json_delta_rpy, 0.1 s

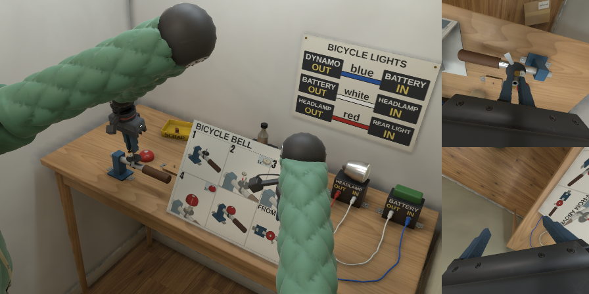R 792 9 252, 0 0 -100, 0 100 0, 110. L 462 572 141, 9 10 -99, -73 68 0, 13. Base. Camera 492 -628 917, 18 82 -55, 98 -19 4

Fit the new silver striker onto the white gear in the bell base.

{"left": {"position": {"x": 0.6, "y": -1.4, "z": -0.2}, "grip": 0.00}}
